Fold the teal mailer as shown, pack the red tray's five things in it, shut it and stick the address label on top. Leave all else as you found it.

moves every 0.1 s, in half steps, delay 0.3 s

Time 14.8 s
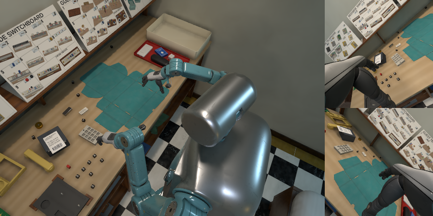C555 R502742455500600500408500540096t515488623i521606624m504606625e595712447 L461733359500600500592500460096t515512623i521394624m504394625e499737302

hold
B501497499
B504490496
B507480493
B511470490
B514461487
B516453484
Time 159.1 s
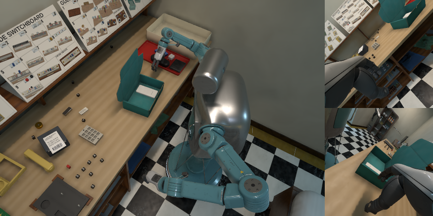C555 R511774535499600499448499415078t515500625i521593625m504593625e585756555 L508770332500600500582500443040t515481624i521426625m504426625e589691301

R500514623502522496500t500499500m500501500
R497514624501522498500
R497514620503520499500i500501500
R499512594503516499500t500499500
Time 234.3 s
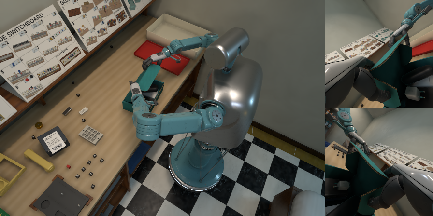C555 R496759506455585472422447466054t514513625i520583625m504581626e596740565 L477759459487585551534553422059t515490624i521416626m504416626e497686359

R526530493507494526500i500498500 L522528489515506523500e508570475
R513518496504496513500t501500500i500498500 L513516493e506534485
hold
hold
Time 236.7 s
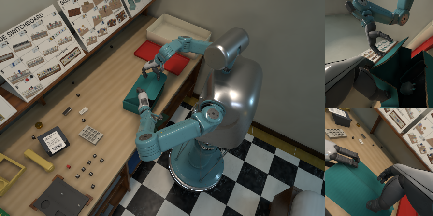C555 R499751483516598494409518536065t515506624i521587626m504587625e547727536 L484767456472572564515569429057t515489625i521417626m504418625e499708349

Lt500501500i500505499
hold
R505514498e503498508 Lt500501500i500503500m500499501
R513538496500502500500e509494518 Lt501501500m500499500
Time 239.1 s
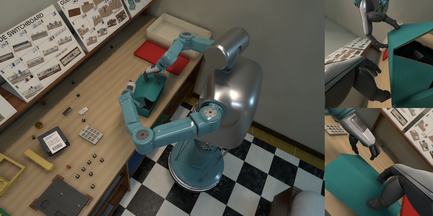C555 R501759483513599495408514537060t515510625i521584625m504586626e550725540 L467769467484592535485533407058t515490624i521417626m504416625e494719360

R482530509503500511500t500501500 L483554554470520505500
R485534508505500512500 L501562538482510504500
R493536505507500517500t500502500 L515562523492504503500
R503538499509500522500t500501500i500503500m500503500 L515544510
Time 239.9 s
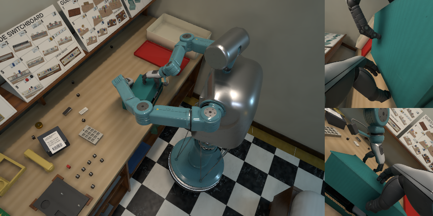C555 R498770484489599504408488537067t515503624i521585625m504586625e552729542 L462786483484598507462500407057t515490624i520418626m504416625e492723399

R506512496t500506500 Li502498500
R500504500
R499502502499500502500t501506501
Ri501500500 Li502498500
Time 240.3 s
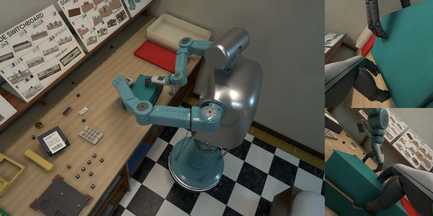C555 R501776483470595513412468536068t514504624i521587625m504588625e553735540 L462786483484598507462500407058t515490624i520417626m504416625e492723399

Li503498500
R505500498t501506500 L493486492
R516500495502500501500 L479454480i503498499
R525500490t501506500 L475436456502498496500e489462456
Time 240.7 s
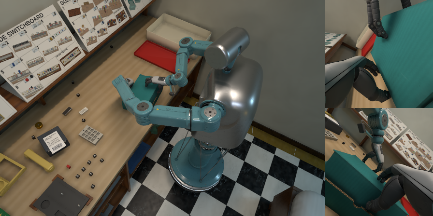C555 R501776483469594512413467536068t514505624i521587625m504588625e553735540 L462786483484598507463500407058t515490624i520417626m504416625e492723399

R528502490499498497500t501503500m500498500 L486440427505494491500i499501500
R522504491495498488500t500498500i499498500m500496500 L496450406506492488500
R512508495491500478500t500496500i499497500 L502456395507490486500i498501501
R506516496489500469500i499497500m500494499e502498505 L506458391508488484500i499501500e512484385
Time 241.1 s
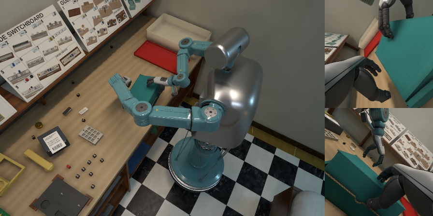C555 R504776482469594513413466536064t515510624i522589625m504590626e553736539 L458778479485599507463501407059t515490624i523415625m504416625e490719395

R505524498486500466500i500497500m500494499e504498506 L507460389508488484500e521484389
R503518499490500475500i500499500m500494499 L507460389508488484500e527490399
R500508500495500488500t500499500i500501500m500495500 L509460390506490483500e534492407
L506470418505492487500
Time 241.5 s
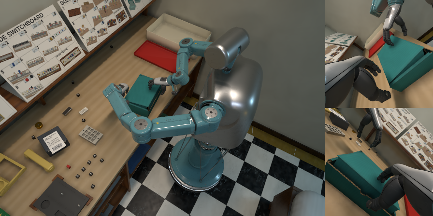C555 R508778480485599506408484537066t515507625i521587625m504589625e554736540 L459767454495599513472511405058t515490624i521416625m504416625e491715371

L503486463
L501498494
Rm500499501
Rm500500501
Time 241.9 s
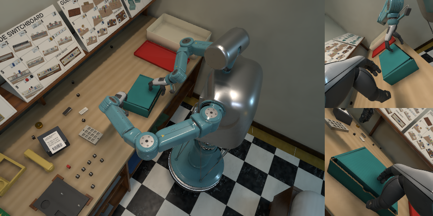C555 R508780480494600503407493537065t515507625i521587625m504585625e554736541 L461760435503598517480517404058t515490624i521417625m504416625e497713351

R502504501
R502510501m500501501
R500514500
R499514502m500501500
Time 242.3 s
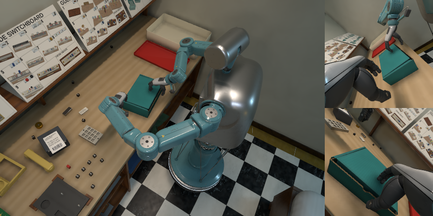C555 R508780480493600503407493537065t515507625i521587625m504585625e554736541 L461760435504598517480517404058t515490624i521417625m504416625e498713351

R499512502
R500514500m500502500
R500518500m500503501
R500500500
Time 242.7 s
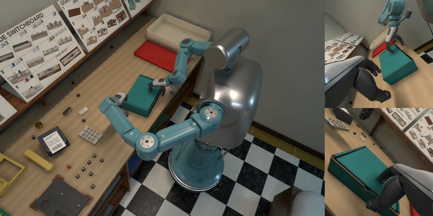C555 R509782480493600503407493537065t515507625i521587625m504585625e555737540 L461760435504599517480517404058t515490624i521417625m504416625e498713351

R499500502499500497500m500504502
Rm500503501
hold
R500502500
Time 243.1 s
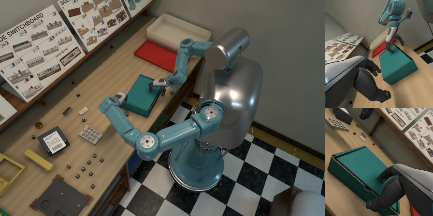C555 R509782480493600503407492537066t515506625i521588625m504587625e555738540 L461760435504599517480517404058t515490624i521417625m504416625e498713351

hold
R499496502
R501474503
R503454508499496497500t500502500i500497500m500498500
R509458518499490497500t500504500m500498499
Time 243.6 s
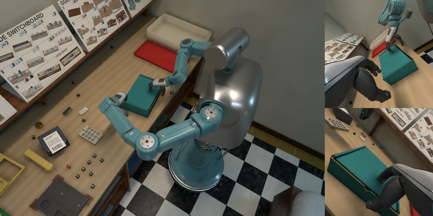C555 R509782480493600503407492537066t515506625i521588625m504587626e555738540 L461760435504599517480517404058t515490624i521417625m504416625e498713351

R516472531501486498500t500512500i500492500m500495499
R520482540501482498500t500504500i500496500m500496500
R521486542498480499500t500504500i500496500m500497500e548474556
R521488542498478499500t501515498i500489499m500493499
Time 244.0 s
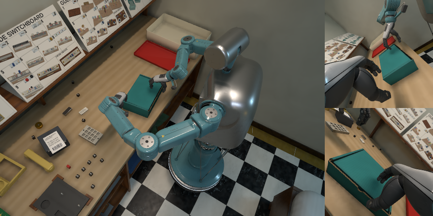C555 R510774483494600502406494533062t515509625i521585625m504587625e556734543 L461760435504598517480517404058t515490624i521417625m504416625e498713351

R522488540501478498500t500503500i500495500m500495500
R521488542501480498500t500501500m500495500
R521488542499480497500t499498501i500499501m500496501
R523486543499480497500m500495500
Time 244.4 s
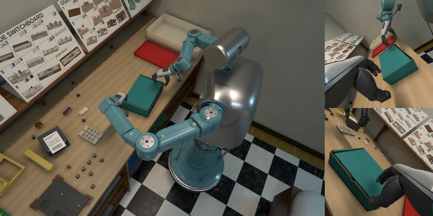C555 R514772491494600501402494520048t516517624i521578625m504582625e565729555 L461760435504598517480517404058t515490624i521417625m504416625e498713351

R523486543499480497500t500504500i500495500m500495500
R522490540499478497500m500495500
R521490542499478497500t500508499i500495499m500498500
R521488542501480498500t500503500i500497500m500498500
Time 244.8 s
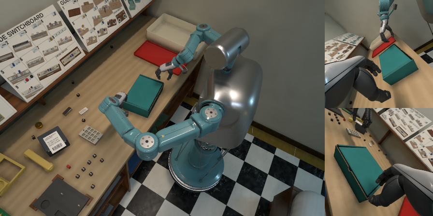C555 R520768501496600501400496502039t515520625i521574626m504575625e579724565 L461760435504598517480517404058t515490624i521417625m504416625e498713351

R521486542501480498500t500504500i500495500m500495500
R521488542499480497500t500503500
R523488543499480497500t500504500i500495500m500495500
R523488543499480497500t500504500i500496500m500495500
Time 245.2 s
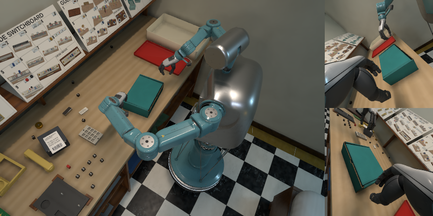C555 R524766510497600500401497486029t515525624i521569625m504571625e594719570 L461760435504598517480517404058t515490624i521417625m504416625e498713351

R521488542499480497500t500504500i500495500m500495500
R521488542501480498500t500504500i500495500m500495500
R521488542501478498500t500504500i500495500m500495500
R521488542500478496500t500504500i500496500m500495500
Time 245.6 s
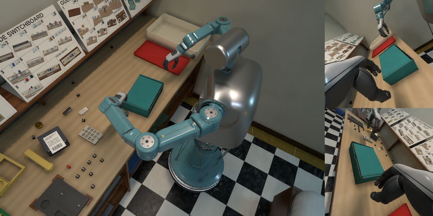C555 R529763520499600499404499471019t516530624i521563625m504564625e608715573 L461760435504598517480517404058t515490624i521417625m504416625e498713351

R519488537499482497500t499505500m500496500
R511494522500488500500t500507498i500495498m500498499
Rt501514496i500490497m500496498
R500500500501500498500t500502500i500499500m500499500
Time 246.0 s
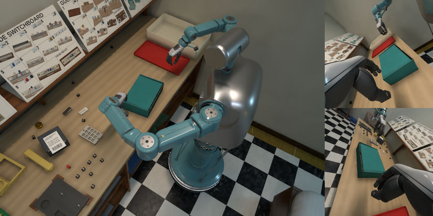C555 R533761528501600499409500458010t516534624i521558626m504559625e618712572 L461760435504598517480517404058t515490624i521417625m504416625e498713351

R500500500t500504499i500498500m500498500
Rt500495501i500503501m500501501
hold
Rt500496501
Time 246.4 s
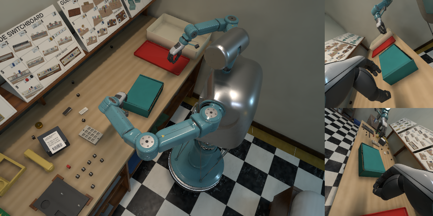C555 R535760530501600499411501454000t515541623i521553625m504555625e621711572 L461760435504599517480517404058t515490624i521417625m504416625e498713351

B500503500
Ri500501500 B501512499
B503523498
B505534497
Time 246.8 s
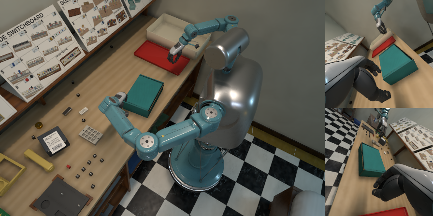C555 R535760530501600500411501454003t515538624i521555625m504556625e621711572 L461760435504599517480517404058t515490624i521417625m504416625e498713351

B506544497
B506552496
B507558495
B508561495
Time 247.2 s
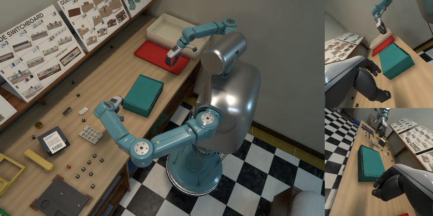C555 R530760521501600499411501454004t515537624i521556625m504556625e617711564 L455760426504599517479517404058t515490624i521417625m504416625e492713343

B508562495
B508562495
B508560495
B507555495
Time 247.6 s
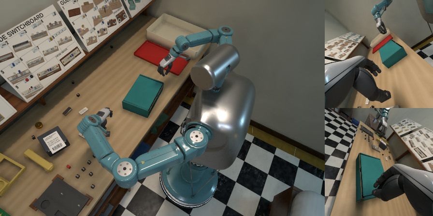C555 R520760501501600500410501456004t515537624i521556625m504556625e606711541 L444760407504599517478517404058t515490624i521417625m504416625e479713323

B506548496
B505539497
B504529498
B502519498
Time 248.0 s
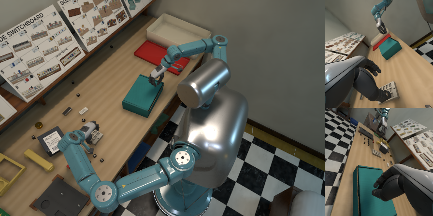C555 R506760476501600500410501457004t515537624i521556625m504556625e594711518 L428760384504598517476517404058t515490624i521417625m504416625e464713301

hold
hold
hold
hold
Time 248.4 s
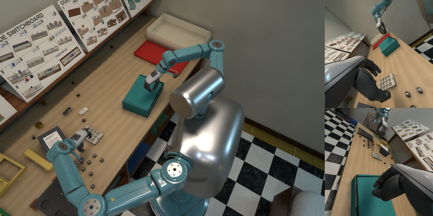C555 R500760467501600500409501458004t515537624i521556625m504556625e588711505 L422760375505598517476517405058t515490624i521417625m504416625e456713290

hold
hold
hold
hold
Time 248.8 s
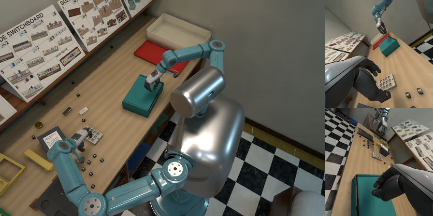C555 R501760468501600500409501458004t515537624i521556625m504556625e588711506 L423760375504599517476517405058t515490624i521417625m504416625e456713290

Lt500502500i499497501m500504499
Lt500509501i498490501m501521490
Lt500516500i496483500m501535472
Lt500519499i495483498m502533456
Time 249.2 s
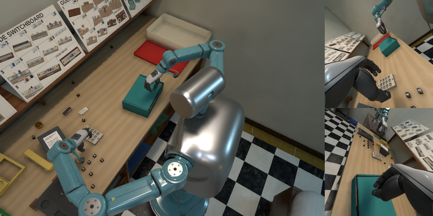C555 R501760467501600500409501458004t515537624i521556625m504556625e588711505 L423760375504599517476517405058t515490624i521417625m504416625e456713290

Lt500514498i496488497
Lm500504480
Lm501501491
hold
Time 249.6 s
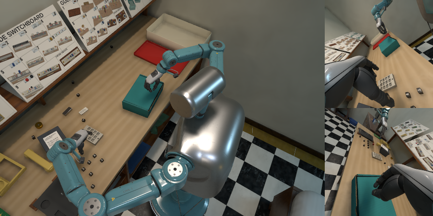C555 R501760467501600500409501458004t515537624i521556625m504556625e588711505 L423760375504599517476517405067t515508624i517398625m505454589e456713290

hold
hold
hold
hold
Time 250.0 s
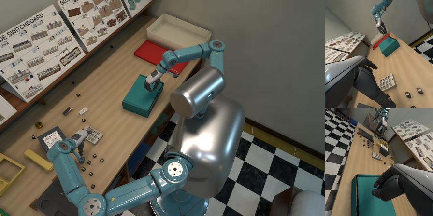C555 R501760467501600500409501458004t515537624i521556625m504556625e588711505 L423760375504599517476517405072t515512623i515394623m506456575e456713290

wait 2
L488502496509492500500t500497501i500504501
L476506490520482501500t500498501i500508502
L471508487524478501500t500496501
L471506487524478501500t500494501i500507501
L471506490521478502500t500493500i500505500
L471508490521478502500t500492500i500505500
